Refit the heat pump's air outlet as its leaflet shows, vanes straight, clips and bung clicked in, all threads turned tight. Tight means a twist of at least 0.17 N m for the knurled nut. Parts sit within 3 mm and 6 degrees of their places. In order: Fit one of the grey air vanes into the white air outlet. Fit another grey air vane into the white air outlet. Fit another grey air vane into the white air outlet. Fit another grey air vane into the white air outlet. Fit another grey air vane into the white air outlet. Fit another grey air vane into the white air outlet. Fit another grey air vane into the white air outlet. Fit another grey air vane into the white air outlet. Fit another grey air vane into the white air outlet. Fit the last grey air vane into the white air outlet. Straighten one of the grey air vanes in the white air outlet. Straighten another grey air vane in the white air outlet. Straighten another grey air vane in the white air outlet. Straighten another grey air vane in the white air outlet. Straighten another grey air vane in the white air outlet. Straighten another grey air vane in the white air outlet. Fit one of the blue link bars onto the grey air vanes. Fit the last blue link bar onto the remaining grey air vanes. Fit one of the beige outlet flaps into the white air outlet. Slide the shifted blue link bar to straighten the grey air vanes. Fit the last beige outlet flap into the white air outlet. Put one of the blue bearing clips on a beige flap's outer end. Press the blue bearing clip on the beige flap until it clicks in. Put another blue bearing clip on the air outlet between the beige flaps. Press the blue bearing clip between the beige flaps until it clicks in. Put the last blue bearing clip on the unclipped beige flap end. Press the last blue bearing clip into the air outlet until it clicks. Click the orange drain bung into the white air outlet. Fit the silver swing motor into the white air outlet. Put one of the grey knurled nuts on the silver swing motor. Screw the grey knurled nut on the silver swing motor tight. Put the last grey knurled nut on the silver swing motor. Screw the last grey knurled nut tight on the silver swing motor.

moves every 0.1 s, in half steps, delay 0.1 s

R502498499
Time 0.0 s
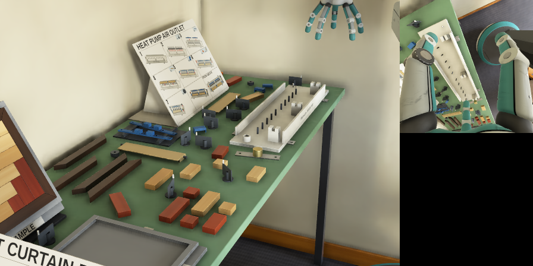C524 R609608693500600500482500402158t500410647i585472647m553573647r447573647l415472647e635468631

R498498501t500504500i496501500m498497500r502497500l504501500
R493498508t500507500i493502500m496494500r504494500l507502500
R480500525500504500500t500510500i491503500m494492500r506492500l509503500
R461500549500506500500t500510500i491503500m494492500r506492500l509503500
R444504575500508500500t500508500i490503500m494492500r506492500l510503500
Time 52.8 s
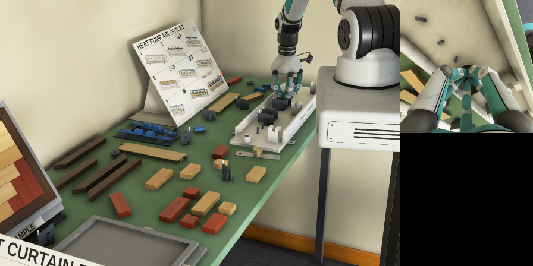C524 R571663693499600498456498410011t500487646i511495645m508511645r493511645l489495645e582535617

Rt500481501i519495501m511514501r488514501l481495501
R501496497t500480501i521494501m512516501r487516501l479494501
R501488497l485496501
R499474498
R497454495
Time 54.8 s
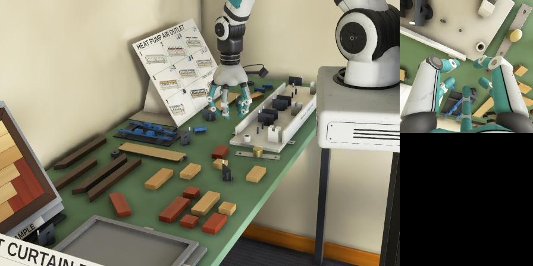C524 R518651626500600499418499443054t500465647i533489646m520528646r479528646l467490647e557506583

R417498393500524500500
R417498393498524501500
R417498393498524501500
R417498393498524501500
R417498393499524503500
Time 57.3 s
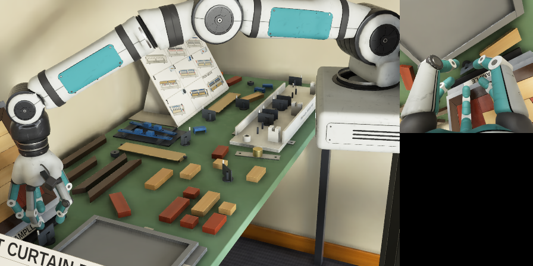C524 R415658495501600500408501539054t500465647i533489646m520528646r479528646l467490647e508558517

hold
hold
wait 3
R503496505
hold
hold
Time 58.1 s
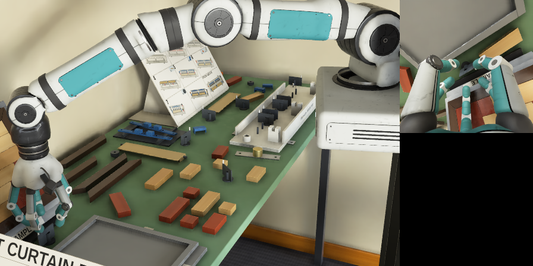C524 R415658495501600500408501539054t500465647i533489646m520528646r479528646l467490647e508558517

R504498503
hold
Rt500501500l501500500
R504500503t500505500i497501500m498497500r502497500l504501500
R505504504501500502500t500508500i493503500m496494500r504494500l508502500
R505510504t500510500i490503500m494492500r506492500l510503500
R504516503t500511500i489504500m494491500r507491500l511504500
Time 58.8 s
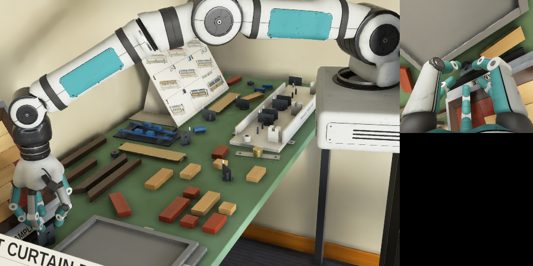C524 R415659495500600500408500539045t500471647i529490647m518525646r482525647l472491647e508558518

R504522503t500511500i489504500m493490500r507491500l511504500
R504524503t500511500i489504500m493490500r507490500l511504500
R503520501t500506500i495502500m494492500r503496500l506502500
R503514501t500505499i494502499m497496499r503495499l505502499
R503506501m498498499l504501498
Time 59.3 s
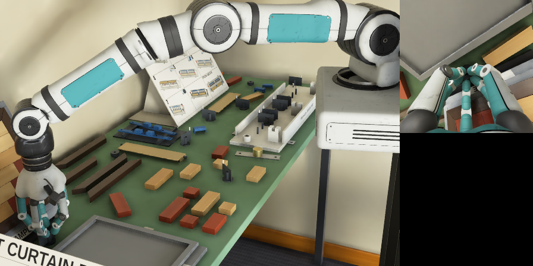C524 R415665495500600500408500539015t500485647i516495647m509513647r490514647l485495647e507561517

Rt500505497i492502496m496494496r505493496l508503495
Rt500508495i489504493m494490493r507490493l512504492
Rt500509495i488505492m493489492r508489492l513505492
Rt500501500i499501499m499498499r501498499l503502499
Rt500499501i500501500l502501500
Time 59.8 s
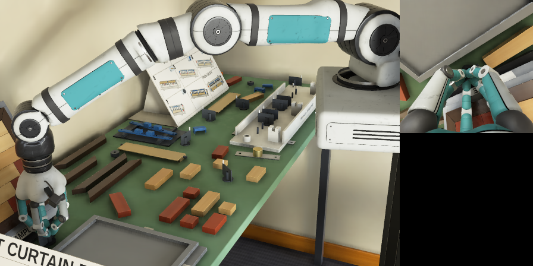C524 R416666495500600500408500539007t500490645i511496644m507510645r493510645l490496645e507562517

hold
hold
Rt500501499
R502492503
R505484504
R515466514500504500500
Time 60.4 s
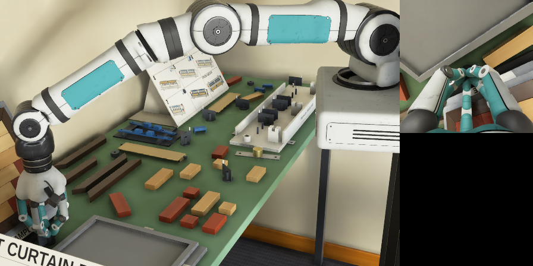C524 R415666496500600500408500539010t500488645i512495645m507511646r493511646l489496646e507562517

R529442532500510500500
R546438552500516500500
R564454569500522500500
R576472581500526500500
R584484592500530500500
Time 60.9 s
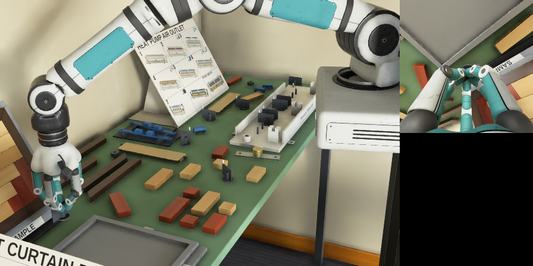C524 R425654506499600500413499549010t500488645i512495645m507511646r493511646l489496646e512540522

R590494598499532498500
R591498600501532497500
R591498600502532499500
R591498600502532499500
R593498599499532498500
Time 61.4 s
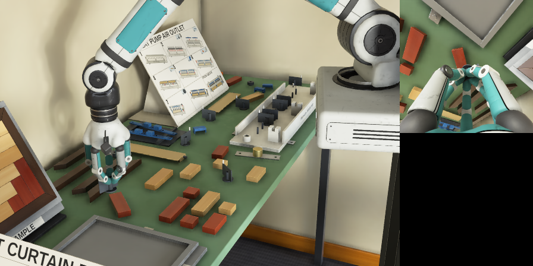C524 R448653532499600500431499572010t500488645i512495645m507511646r493511646l489496646e522519535

R591498600499532498500
R591498600502532499500
R591498600502530499500
R591498600500530500500
R591498600500532500500
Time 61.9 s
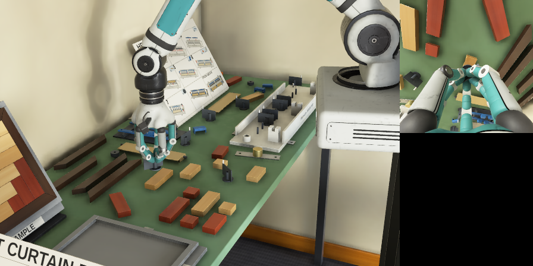C524 R474653561500600500457500590010t500488645i512495645m507511646r493511646l489496646e535507551

R591498600502532499500
R590498598502532499500
R590498598502532499500
R591498600501532497500
R589500601501532497500
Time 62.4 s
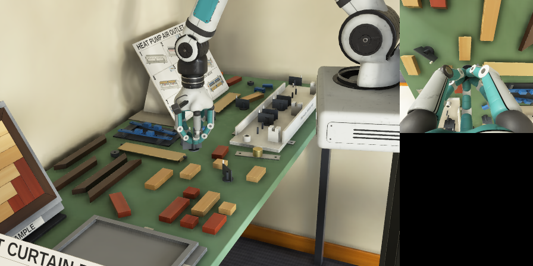C524 R496652585499600500483500599010t500488645i512495645m507511646r493511646l489496646e544503562

R589498601502532499500
R591498600502532499500
R591498600502532499500
R589500601502530499500
R589500601502530499500
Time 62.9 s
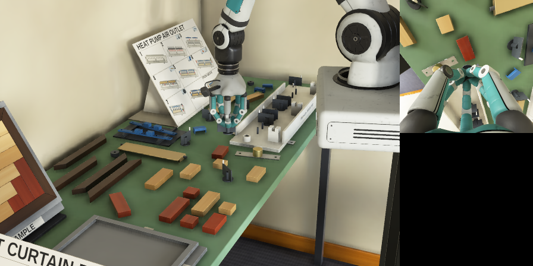C524 R523652615500600500517500599010t500488645i512495645m507511646r493511646l489496646e559502578

R587498598502532499500
R581498590501530497500
R569500578501524497500
R548506553502516499500
R527508531502510499500
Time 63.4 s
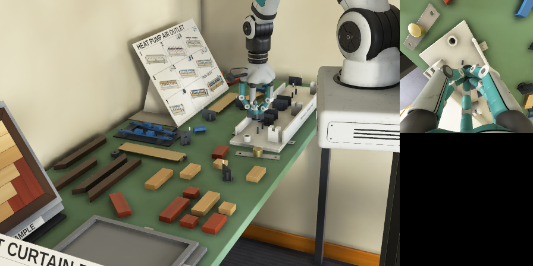C524 R544653638500600499541501591010t500488645i512495645m507511646r493511646l489496646e569505589

R510512513
R502512503
hold
hold
hold
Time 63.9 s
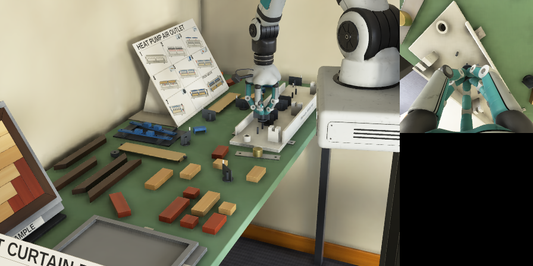C524 R546656641500600500544500590010t500488645i512495645m507511646r493511646l489496646e568507591

hold
hold
R500500496
hold
hold
R501498497
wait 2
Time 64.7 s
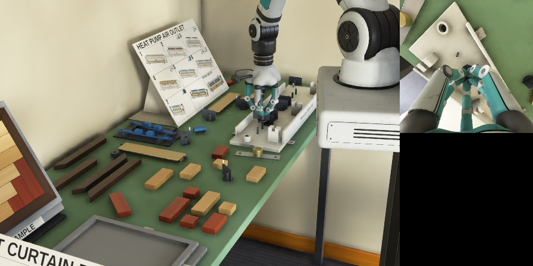C524 R546656640500600500544500590010t500488645i512495645m507511646r493511646l489496646e568507591

R502500499
R502502499
R503504498
R503506498
R503506498
R502506499
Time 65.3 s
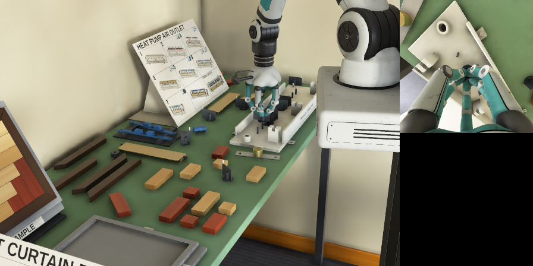C524 R546657640500600500544500590010t500488645i512495645m507511646r493511646l489496646e568508592

R502506499
R501508497
R501508497
R502510499
R502510499
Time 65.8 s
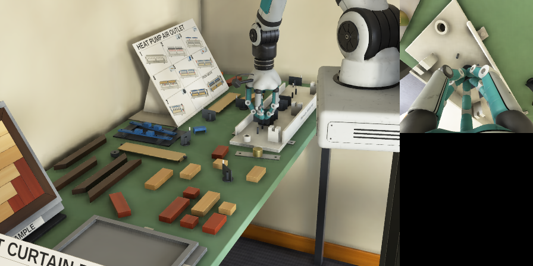C524 R546659640500600500544500590010t500488645i512495645m507511646r493511646l489496646e567509594

R501508497
R501506497
R502508499
R502508499
R502510499
